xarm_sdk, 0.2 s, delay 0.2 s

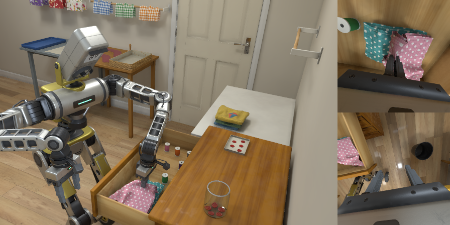R 441 -310 941, 10 2 -100, 26 -97 0, 62. L 454 42 754, -10 -4 -99, 27 -96 1, 4. Base. Camera 1135 -681 1644, -55 70 -46, 77 64 5
right.set_servo_cartesian([440.9, -310.2, 941.0, 179.8, -5.6, 15.2])
right.set_gripper_position(479)
left.set_servo_cartesian([454.4, 41.5, 753.5, 179.2, 6.1, 15.4])
left.set_gripper_position(28)
base.move(0.0, 0.0, 0.0)

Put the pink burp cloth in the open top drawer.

right.set_servo_cartesian([440.9, -309.9, 940.9, 179.8, -5.6, 15.2])
left.set_servo_cartesian([453.9, 45.5, 754.4, 184.8, 6.0, 15.9])
left.set_gripper_position(13)
base.move(-0.1, 0.0, 0.0)
